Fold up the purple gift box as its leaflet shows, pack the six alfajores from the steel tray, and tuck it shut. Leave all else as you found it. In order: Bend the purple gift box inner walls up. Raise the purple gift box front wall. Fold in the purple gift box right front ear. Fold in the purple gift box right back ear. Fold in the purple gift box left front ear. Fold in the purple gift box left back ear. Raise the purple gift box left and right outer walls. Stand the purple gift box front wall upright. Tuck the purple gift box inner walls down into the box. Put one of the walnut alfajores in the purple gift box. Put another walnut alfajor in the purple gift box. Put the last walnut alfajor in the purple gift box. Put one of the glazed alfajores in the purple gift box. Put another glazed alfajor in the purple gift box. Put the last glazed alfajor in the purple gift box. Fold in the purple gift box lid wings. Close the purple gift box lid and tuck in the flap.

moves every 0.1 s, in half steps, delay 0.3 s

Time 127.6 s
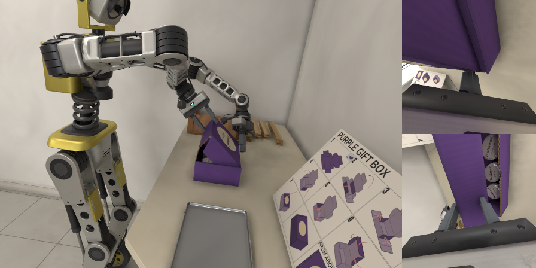C521 R519580483566575494425566507049e483507421 L554606487504581442561544565000e495534552

hold
hold
R497512500500500500500
R493524500500498503497
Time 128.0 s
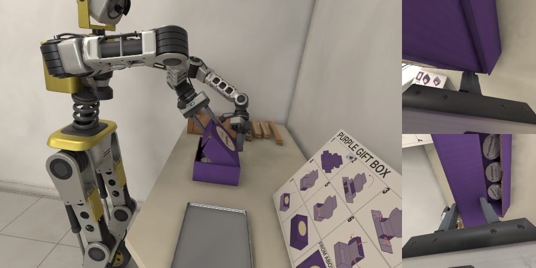C521 R519580483566575494425566507048e483507421 L552605487501581442560546566000e495533554

R490532500
R490532500
R493532500500500497500
R493532500
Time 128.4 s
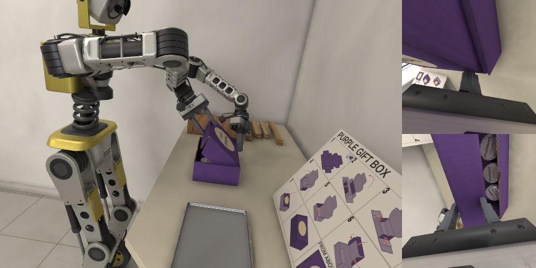C521 R518584483565576495424565506046e483509422 L552605487501581442560546566000e495533554

R496532501500500497500
R497532500e503516510
R493528500499500506503
R487524499499500513512
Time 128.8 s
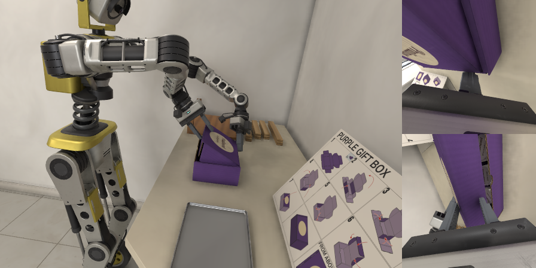C521 R516590483566575495426566506046e484514423 L552605487501581442560546566000e495533554

R483526500502500513500
R480532502502500513510
R481534501500500510500
R487532502500500507500
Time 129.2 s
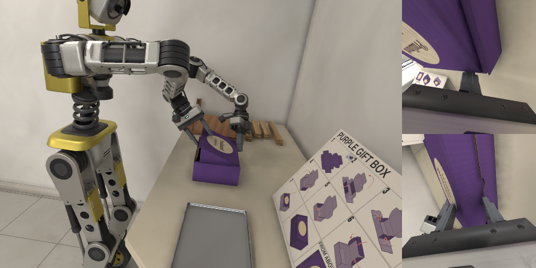C521 R513595483562579495422562507059e484516423 L552605487500582442560546565000e495533554

R488530501
R493524500
R496520501
R498514501
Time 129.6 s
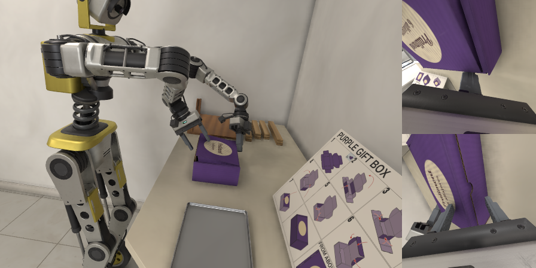C521 R510602483558582495419558507069e485520424 L552606487500582442560546565000e495533554

R498508501
hold
hold
R496474495 L505466514
